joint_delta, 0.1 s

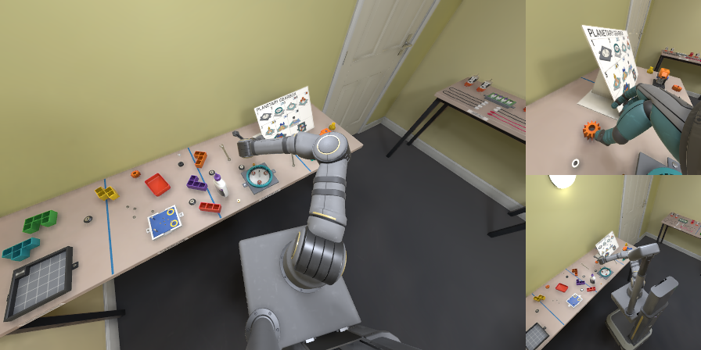R joints 34 69 65 99 53 -71 -21, 627 42 89, 57 20 -80, 38 -93 4, 32, tips 13 9 104, 12 70 105, 5 37 62. Torso joints 472. Base. Camera 10 142 715, 55 -13 -82, -23 -97 0

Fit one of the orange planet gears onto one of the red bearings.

R428554478412504443575499t500500500i501500500m500500499 B500500500
